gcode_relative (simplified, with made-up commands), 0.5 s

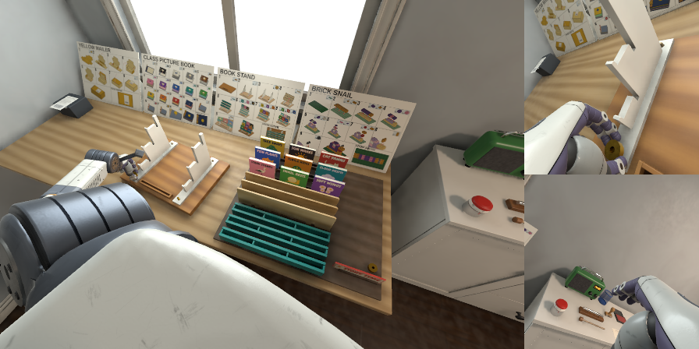R 501 -406 377, 53 0 -85, 85 0 53, 96, tips 15 -12 123, 21 106 124, 4 106 125, -13 107 122, -28 104 102. L 227 793 51, -1 -1 -100, -47 -88 1, 20, tips 17 -29 124, 24 -63 125, 6 -64 124, -10 -41 57, -22 -41 52. Base. Head 37 52. Camera 110 44 751, 49 36 -79, 60 -80 0

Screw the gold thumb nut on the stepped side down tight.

T2 G91 G1 X-0.2 Y-0.4 Z0.3 A-0.1 B0.2 C-0.2 S24.9
T2 M100 (thumb) 1.4 16.3 4.3
T2 M100 (index) 0.8 -7.1 1.0
T2 M100 (middle) 0.4 -8.2 1.9
T2 M100 (ring) 0.1 0.2 0.4
T2 M100 (little) -0.3 0.0 1.1
